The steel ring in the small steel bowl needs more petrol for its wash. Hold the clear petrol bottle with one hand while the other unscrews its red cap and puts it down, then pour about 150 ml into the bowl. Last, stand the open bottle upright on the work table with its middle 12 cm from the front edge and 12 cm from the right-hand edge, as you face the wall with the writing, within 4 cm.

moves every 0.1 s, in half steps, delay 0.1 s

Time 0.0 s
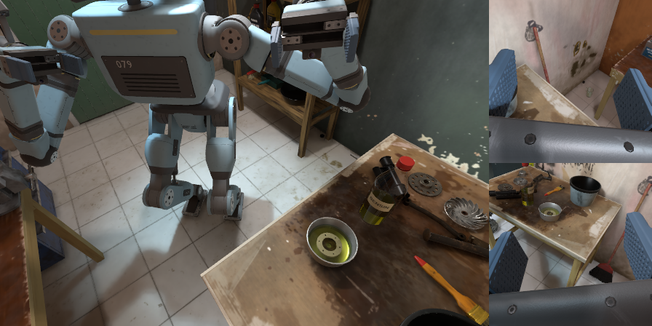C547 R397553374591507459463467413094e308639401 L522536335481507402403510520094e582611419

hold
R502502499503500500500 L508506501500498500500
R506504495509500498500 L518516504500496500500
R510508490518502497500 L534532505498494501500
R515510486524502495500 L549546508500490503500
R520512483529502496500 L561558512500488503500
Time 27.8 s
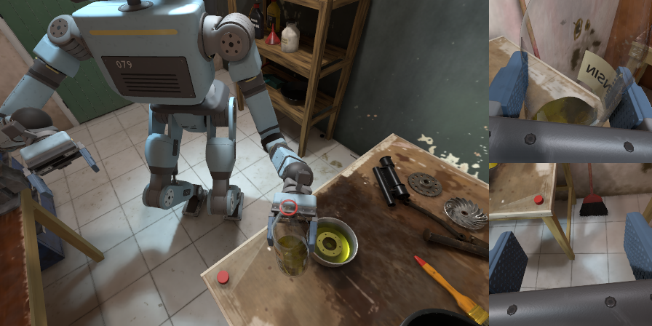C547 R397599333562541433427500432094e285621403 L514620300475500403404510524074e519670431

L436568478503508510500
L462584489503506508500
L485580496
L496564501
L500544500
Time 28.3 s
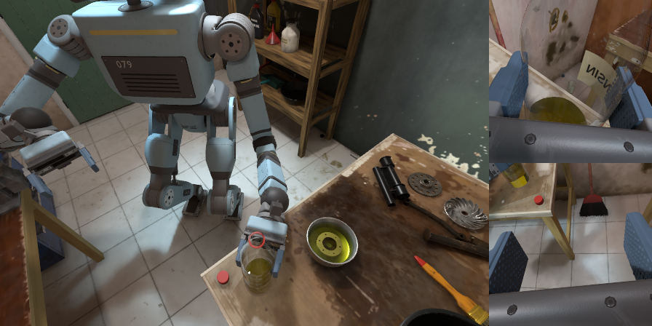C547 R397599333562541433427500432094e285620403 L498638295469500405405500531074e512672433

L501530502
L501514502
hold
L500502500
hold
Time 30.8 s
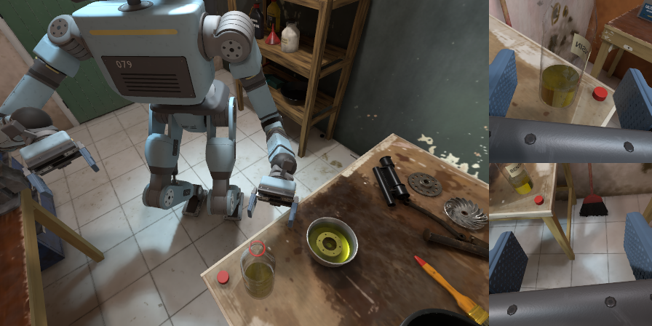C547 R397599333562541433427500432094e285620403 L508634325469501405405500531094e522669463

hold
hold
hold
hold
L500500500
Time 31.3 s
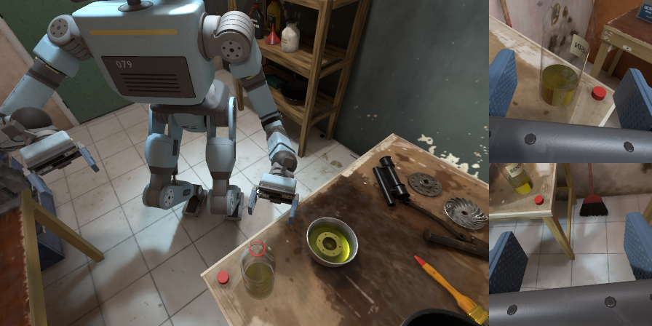C547 R397599333562541433427500432094e285620403 L508633326469500405405500531094e522668463

hold
hold
hold
hold
hold
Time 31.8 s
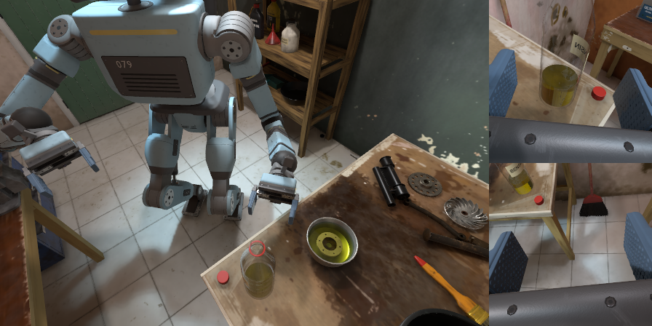C547 R397599333562541433427500432094e285620403 L508633326469500405405500531094e523668463

hold
hold
hold
hold
hold
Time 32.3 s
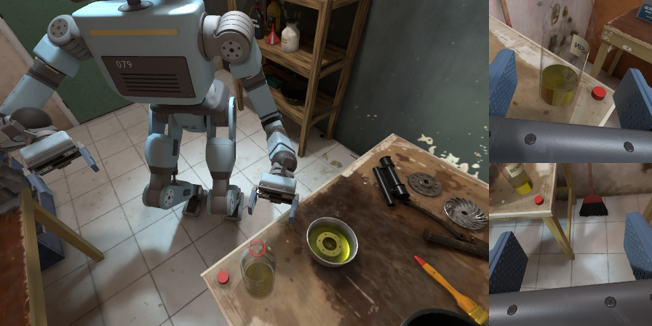C547 R397599333562541433427500432094e285620403 L508633326469500405405500531094e523668463

hold
hold
hold
hold
hold
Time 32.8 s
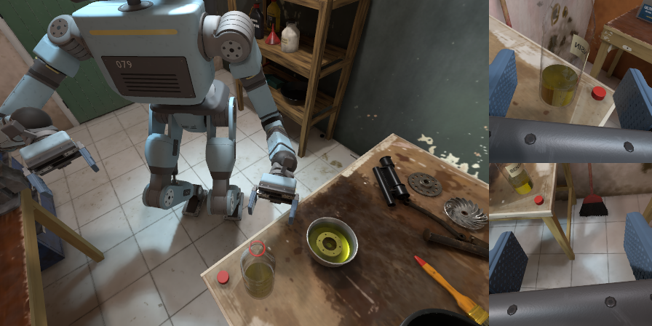C547 R397599333562541433427500432094e285620403 L508633326469500405405500531094e523668463

done
